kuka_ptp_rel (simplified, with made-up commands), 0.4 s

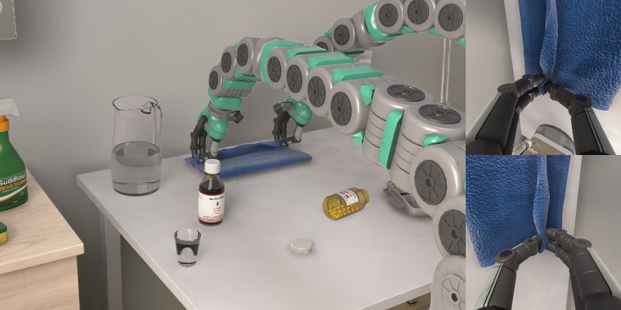R joints 5 21 -1 14 3 12 3, 878 -264 36, 42 0 -91, 90 -15 41, 0, tips 0 -7 146, 12 9 147, -12 8 147. L joints -19 27 1 3 -8 20 10, 929 -14 36, 42 0 -91, -90 16 -41, 0, tips 0 8 146, 12 -5 147, -12 -6 148. Camera -219 951 656, 67 -63 -38, -67 -74 4

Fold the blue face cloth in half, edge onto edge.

R: PTP_REL {A1 0.02, A2 0.12, A3 0.00, A4 -0.17, A5 -0.03, A6 0.10, A7 0.02}
R: GRIP(25.5)
R: SET_thumb({thumb_x 0.0, thumb_y -47.6, thumb_z 17.2})
R: SET_index({index_x 0.0, index_y 39.9, index_z 11.1})
R: SET_middle({middle_x 0.0, middle_y 39.0, middle_z 10.8})
L: PTP_REL {A1 0.07, A2 0.26, A3 -0.02, A4 -0.42, A5 0.12, A6 0.30, A7 -0.19}
L: GRIP(24.5)
L: SET_thumb({thumb_x 0.0, thumb_y 46.5, thumb_z 16.8})
L: SET_index({index_x 0.0, index_y -40.9, index_z 11.8})
L: SET_middle({middle_x 0.0, middle_y -42.0, middle_z 12.1})
